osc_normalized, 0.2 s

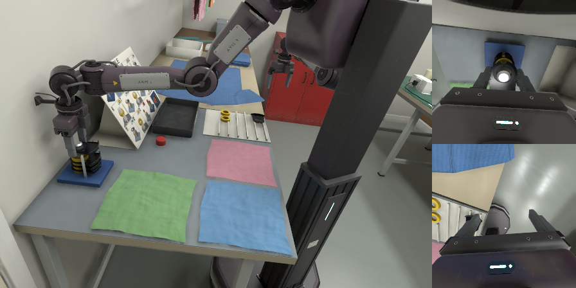R 494 -213 148, 0 0 -100, 0 -100 0, 110. L 226 725 105, 0 0 -100, 89 -45 0, 57. Base. Camera -538 678 606, 73 -41 -55, -42 -90 12

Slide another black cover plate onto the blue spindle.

[0.000, 0.000, 0.000, 0.000, 0.000, 0.000, -1.00, -0.005, 0.002, -0.084, 0.000, 0.000, 0.000, 0.14, 0.000, 0.000, 0.000]
